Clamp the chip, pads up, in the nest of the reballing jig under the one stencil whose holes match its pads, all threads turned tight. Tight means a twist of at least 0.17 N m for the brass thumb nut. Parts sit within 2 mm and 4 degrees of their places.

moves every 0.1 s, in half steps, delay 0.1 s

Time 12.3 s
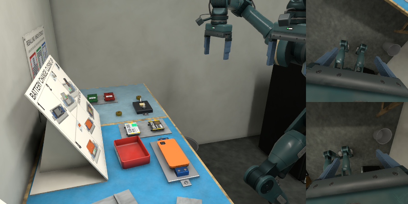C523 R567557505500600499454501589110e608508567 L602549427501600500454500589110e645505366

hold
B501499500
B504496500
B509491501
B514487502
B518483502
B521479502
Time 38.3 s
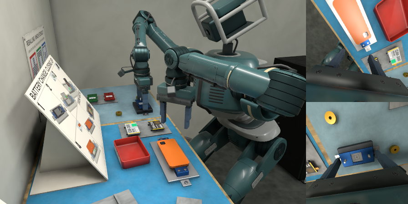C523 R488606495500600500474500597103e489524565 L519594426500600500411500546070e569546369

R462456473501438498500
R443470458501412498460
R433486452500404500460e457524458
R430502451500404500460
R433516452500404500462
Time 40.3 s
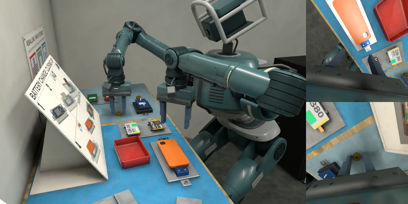C523 R464610479500600500400500500035e475536551 L519594425500600500411500546070e569546369

hold
hold
R500500500500500500485
hold
hold
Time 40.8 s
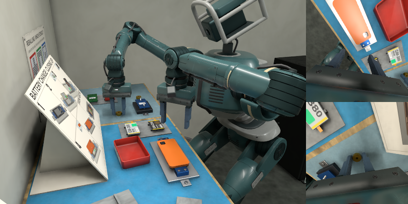C523 R464611479500600500400500500027e474536551 L519594425500600500411500546070e569546369

hold
hold
R500500500500500500496
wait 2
R500480500
R500460500500496500500e506494507
R502454501500478500500
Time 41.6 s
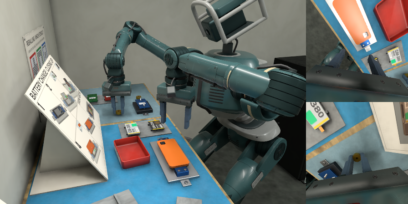C523 R464608479500600500400500500023e475536551 L519594425500600500411500546070e569546369

R507460502500456500500
R514464505500434500500
R522470506502416499500
R530478510502408499500
R534484511500408500500e496514516
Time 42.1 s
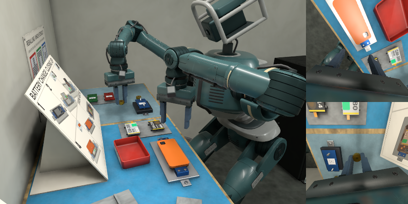C523 R468598480500600500416500446023e476535554 L519594425500600500411500546070e569546369

R536490511499408498500
R537496513501408498500
R539498512502408499500
R539500512500408500500
R538502510499408498500e494518510
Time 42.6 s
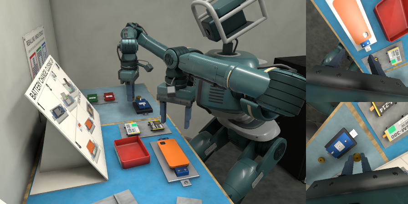C523 R479596484499600500489500401023e476538558 L519594426500600500411500546070e569546369

R539502512499406498500e500508508
R537504513502408499500e504496507
R536508511502410499500
R529514507499426498500
R518516505499446498500
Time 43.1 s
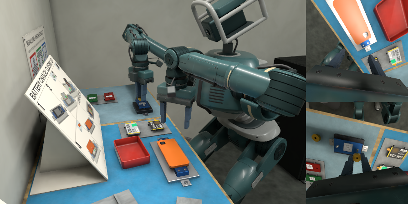C523 R489598486500600500568501427023e476539560 L519594425500600500411500546070e569546369

R509510504500470500500e501498502
R504504501500490500500e504494501
hold
hold
hold
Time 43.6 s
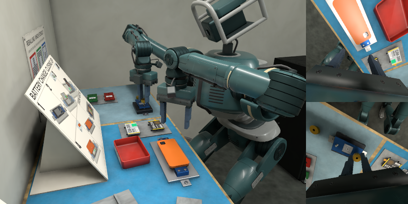C523 R491599487500600500581500441023e476540560 L519594425500600500411500546070e569547369

R500502500
R500506500
R500510500
R500510500
R501510502
R501510502
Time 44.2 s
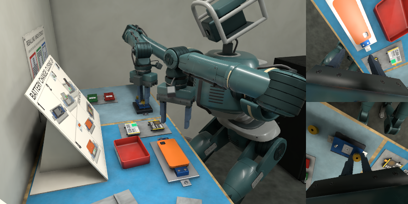C523 R491601487500600500581500441023e475540560 L519594425500600500411500546070e569546369

R500508500
R500506500
hold
hold
R500504500500546500504
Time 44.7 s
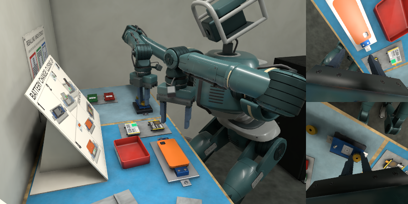C523 R491603487500600500581500441023e475541560 L519594426500600500411500546070e569546369

R500504500500594500500
R500504500500614500500e508482498
R500504500500614500500
R500504500501612502500
R500504500501616502500e513478496
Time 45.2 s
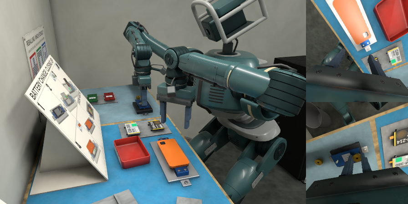C523 R491603487500600500507500400022e477536560 L519594426500600500411500546070e569546369

R500504500500614500500
R500504500500614500500
R500504500501614502500
R500504500501614502500e517474495
R500504500501616502500
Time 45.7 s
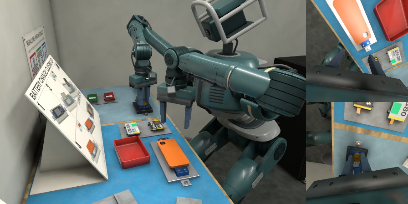C523 R491603487500600500416500446022e482529559 L519594426500600500411500546070e569546369

R500504500498614501500e508488498
R500504500499614502500e502496499
R500504500501614502500e498502499
R500504500500616500500e499502498
R500504500498616501500e502498499
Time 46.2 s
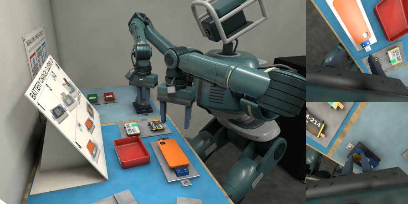C523 R491603487500600500412500548022e484526558 L519594425500600500411500546070e569546369

R500504500501614502500e498500499
R500504500501614502500e496504499
R500504500500614500500e498504501
R500504500501614502500e502496499
R500504500501614502500e502496499
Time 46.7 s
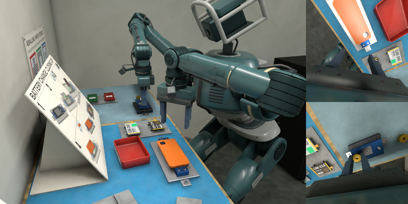C523 R491603487501600500501500600022e484527558 L519594425500600500411500546070e569546369

R500504500499614502500e498500501
R500504500501614502500e502496499
R500504500500606500500
R500504500500566500500
R500504500500524500500
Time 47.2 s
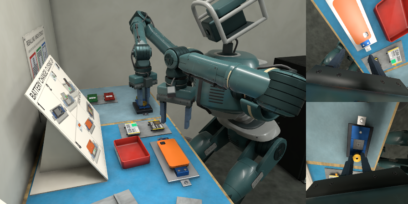C523 R491603487500600500585500553022e485525558 L519594425500600500411500546070e569546369

hold
hold
R500500500
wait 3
R500502500500452500510
R500504500500404500509
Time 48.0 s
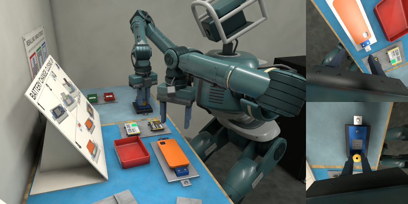C523 R491603487500600500584500554022e486524558 L519594425500600500411500546070e569546369

R500504500500388500500e475534507
R500504500500384500500
R500504500499384498500
R500504500501386498500e480528501
R500502500502386499500
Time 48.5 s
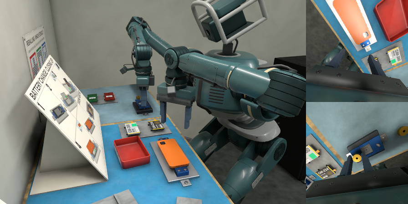C523 R491603487500600500493500600031e481531559 L519594425500600500411500546070e569546369

R500500500500386500500e484526500
R500500500500386500500
R500502500499386498500
R500500500501386498500e485524500
R500500500502386499500
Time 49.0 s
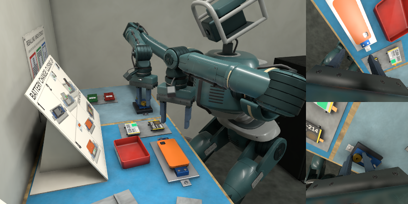C523 R491603487500600500409500541031e477538560 L519594425500600500411500546070e569546369

R500500500500386500500e498504501
R500500500500384500500
R500500500500386500500e502498499
R500500500499386498500
R500500500502386499500e500498500
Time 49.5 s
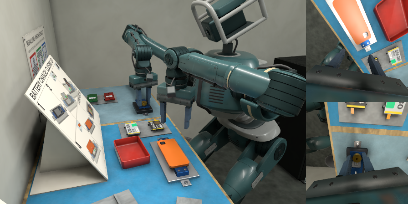C523 R491603487500600500421500439031e475540560 L519594425500600500411500546070e569546369

R500500500500386500500e504494499
R502500499500386500500
R500500500500384500500e500500500
R500500500502386499500
R500500500502386499500e500500500
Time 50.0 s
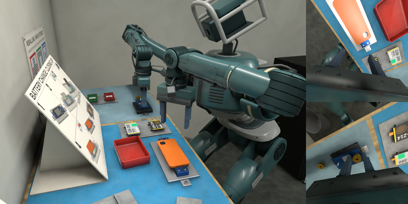C523 R491603487500600500517500401031e475540560 L519594425500600500411500546070e569546369

R500500500499384498500e501500502
R500500500499386498500
R500500500500386500500
R500502500500394500500
R500500500500432500500
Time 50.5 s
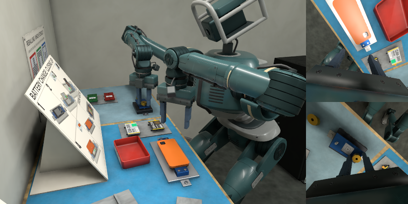C523 R491603487500600500595500468031e475541560 L519594425500600500411500546070e569546369

hold
hold
R500500500500500500500
hold
R500500500500508500488e498506501
R500500500500548500500
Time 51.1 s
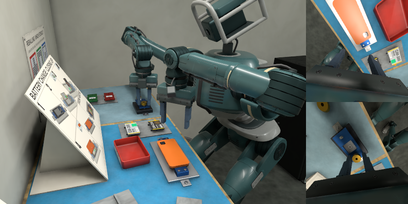C523 R491603487500600500599500487031e474542560 L519594425500600500411500546070e569546369

R500500500500592500500e516468500
R502500499500612500494
R500500500500614500500
R500500500500614500500e512480499
R500500500501614502500e508486500
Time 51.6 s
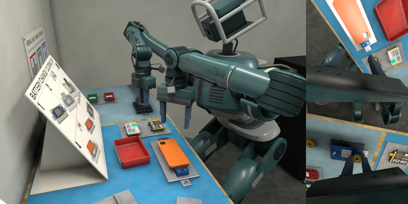C523 R491603487500600500552500415022e477536560 L519594425500600500411500546070e569546369

R500500500501614502500
R500500500499614502500
R500500500501614502500e516474498
R500500500501614502500
R500500500501614502500
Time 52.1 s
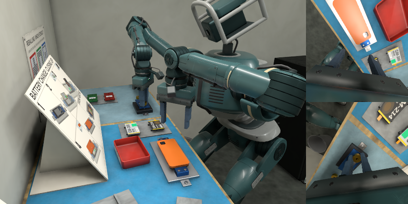C523 R491603487500600500450500414022e481531559 L519594425500600500411500546070e569546369

R500500500500614500500e515478496
R500500500501614502500e499498498
R501500502501614502500e500500500
R501500502499616502500e501502502
R501500502499616502500e502498501
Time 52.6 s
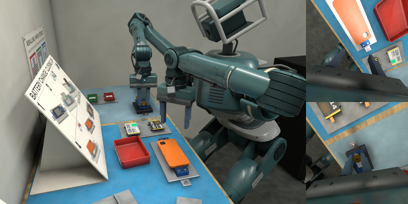C523 R491604487500600500400500504022e484527558 L519594425500600500411500546070e569546369

R501500502500614500500e500498500
R502500501500614500500e498502501
R502500501501614502500e500502500
R502500501500614500500e498504501
R502500501500614500500e502496499
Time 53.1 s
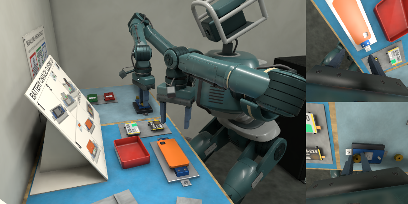C523 R491604487500600500457500590022e484527558 L519594425500600500411500546070e569546369

R502500499500614500500e502496499
R502500499501614502500e496506501
R502500499501614502500e500500500
R502500499498614501500
R502500499498606501500
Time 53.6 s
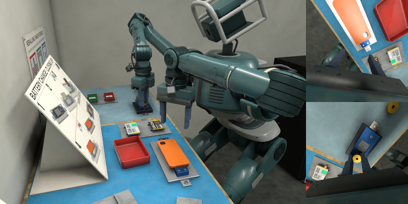C523 R491604487500600500559500581022e484527558 L519594426500600500411500546070e569547369

R502500499501568502500
hold
Re497504503
hold
hold
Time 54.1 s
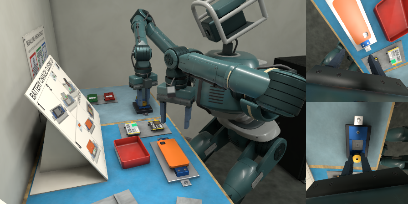C523 R491604487500600500586500551022e487523557 L519594425500600500411500546070e569547369

R502500499500452500510
R502500499499404498509
R500500500499386498500
R498500501500386500500e475532507
R500500500500386500500
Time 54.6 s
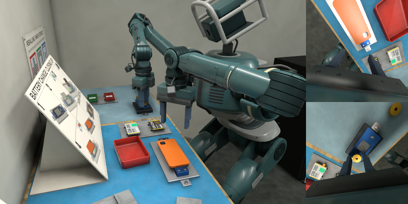C523 R491604487500600500535500594031e484527558 L519594426500600500411500546070e569547369

R500500500499386498500
R500500500502386499500e482528503
R500500500502388499500
R500500500499388498500
R500500500499386498500e486524502
